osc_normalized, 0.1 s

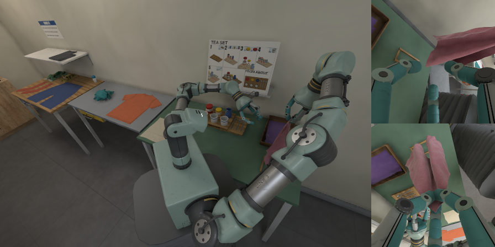R 512 26 401, -16 17 -97, -96 19 19, 0, tips 0 -4 148, 7 3 148, -5 8 148. L 506 218 252, 24 -84 -48, 18 -45 88, 41, tips 0 28 147, 24 -14 147, -25 -15 147. Base. Camera -11 -360 892, 15 74 -66, 95 -30 -13

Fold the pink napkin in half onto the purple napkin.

[-0.009, -0.015, -0.002, 0.006, -0.007, 0.093, 0.91, 0.000, 0.000, 0.000, 0.000, 0.000, 0.000, 0.000, 0.000, 0.000, 0.002, -0.014, -0.005, -0.016, 0.057, 0.018, 0.42, 0.000, 0.000, 0.000, 0.000, 0.000, 0.000, 0.000, 0.000, 0.000, 0.000, 0.000, 0.000]
